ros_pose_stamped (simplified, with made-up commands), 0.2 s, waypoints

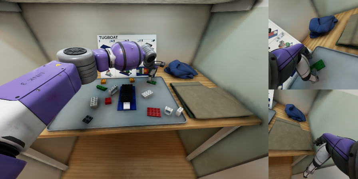R 513 -335 165, 0 0 -100, 99 -14 0, 96, tips 15 -12 123, 21 106 124, 4 106 125, -13 107 122. L 737 99 33, 0 0 -100, -99 13 0, 25, tips 16 -19 107, 16 -74 108, 6 -44 74, -10 -40 66. Base. Head 21 39. Camera 204 30 369, 72 27 -63, 35 -94 0
right_pose: {position: {x: 0.5131, y: -0.3350, z: 0.1654}, orientation: {x: -0.754, y: -0.657, z: -0.001, w: 0.000}}
right_gripper: {position: 0.0960}
right_thumb: {thumb_x: 0.0149, thumb_y: -0.0121, thumb_z: 0.1231}
right_index: {index_x: 0.0211, index_y: 0.1057, index_z: 0.1242}
right_middle: {middle_x: 0.0040, middle_y: 0.1063, middle_z: 0.1253}
right_ring: {ring_x: -0.0125, ring_y: 0.1067, ring_z: 0.1216}
left_pose: {position: {x: 0.7368, y: 0.0993, z: 0.0329}, orientation: {x: -0.661, y: 0.750, z: 0.002, w: 0.001}}
left_gripper: {position: 0.0246}
left_thumb: {thumb_x: 0.0159, thumb_y: -0.0194, thumb_z: 0.1066}
left_index: {index_x: 0.0163, index_y: -0.0744, index_z: 0.1078}
left_middle: {middle_x: 0.0060, middle_y: -0.0436, middle_z: 0.0739}
left_ring: {ring_x: -0.0100, ring_y: -0.0402, ring_z: 0.0656}
base: {forward: 0.0000, left: 0.0000, turn_left: 0.000}
head: {pan: 0.360, tilt: 0.688}

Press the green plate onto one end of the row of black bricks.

left_pose: {position: {x: 0.7358, y: 0.0989, z: 0.0139}, orientation: {x: -0.661, y: 0.750, z: 0.002, w: 0.001}}
left_gripper: {position: 0.0244}
left_thumb: {thumb_x: 0.0158, thumb_y: -0.0187, thumb_z: 0.1065}
left_index: {index_x: 0.0164, index_y: -0.0747, index_z: 0.1078}
left_middle: {middle_x: 0.0060, middle_y: -0.0436, middle_z: 0.0748}
left_ring: {ring_x: -0.0100, ring_y: -0.0402, ring_z: 0.0655}
